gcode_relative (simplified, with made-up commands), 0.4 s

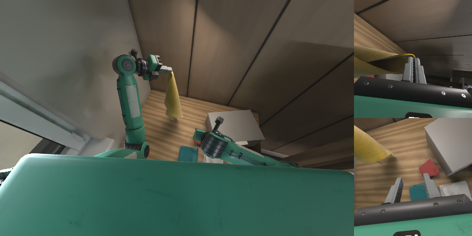R 399 -118 1127, 61 2 -79, -17 -97 -15, 45. L 622 69 1336, 51 -74 -43, -9 -55 83, 2. Base. Head 3 58. Camera 124 3 1702, 53 3 -85, 5 -100 0

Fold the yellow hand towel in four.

T2 G91 G1 X0.0 Y0.0 Z0.0 A0.0 B0.0 C0.0 S0.0
